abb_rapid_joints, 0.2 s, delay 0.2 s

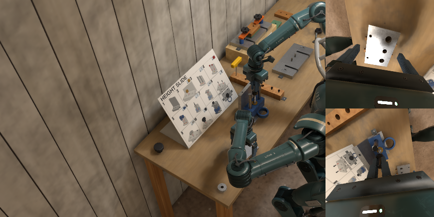R joints 135 4 -130 91 -39 64 159, 433 -4 193, 0 0 -100, -98 19 0, 11. L joints 83 62 -92 127 -98 85 147, 353 231 48, 0 0 -100, 99 -15 0, 108. Torso joints 331. Base. Camera -235 1193 1531, 52 -46 -72, -77 -62 -15
T_ROB_R: MoveAbsJ [135.1,3.5,-129.9,91.3,-39.1,64.3,159.3], vmax, fine, tool0;
T_ROB_R: g_MoveTo 11.2;
T_ROB_L: MoveAbsJ [82.6,62.4,-92.3,127.2,-97.9,85.1,146.8], vmax, fine, tool0;
T_ROB_L: g_MoveTo 107.6;
Set_torso [331.4];
Set_base [0.0,0.0,0.0];

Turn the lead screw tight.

T_ROB_R: MoveAbsJ [135.0,3.5,-130.0,91.2,-39.1,64.3,159.2], vmax, fine, tool0;
T_ROB_R: g_MoveTo 0.0;
T_ROB_L: MoveAbsJ [79.9,61.8,-93.7,126.3,-101.3,82.8,147.3], vmax, fine, tool0;
T_ROB_L: g_MoveTo 95.4;
Set_base [-0.2,0.0,0.0];
